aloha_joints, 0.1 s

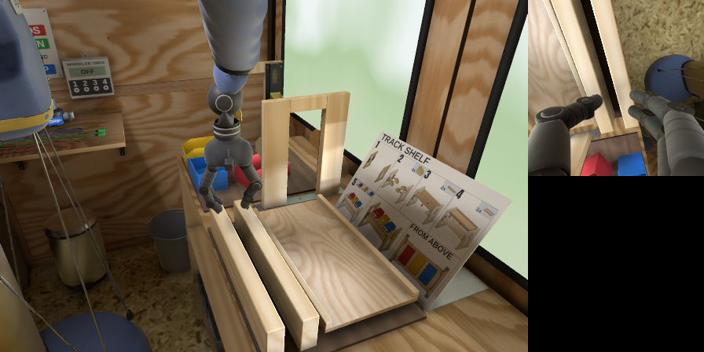R joints 101 65 -129 131 -64 -16 0, 496 -382 174, 1 0 -100, -88 47 -1, 44, tips 0 -34 177, 15 32 178, -15 32 178. Torso joints 868. Base. Camera 173 -1077 661, 45 75 -48, 86 -51 0
[1.763, 1.128, -2.255, 2.288, -1.117, -0.278, -0.009, 0.29, 0.000, -0.034, 0.177, 0.015, 0.032, 0.178, -0.015, 0.032, 0.178, 0.868, 0.000, 0.000, 0.000]

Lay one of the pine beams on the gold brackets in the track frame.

[1.796, 1.260, -2.263, 2.279, -1.165, -0.265, -0.300, 0.29, 0.000, -0.034, 0.176, 0.015, 0.032, 0.178, -0.015, 0.033, 0.178, 0.868, 0.000, 0.000, 0.000]
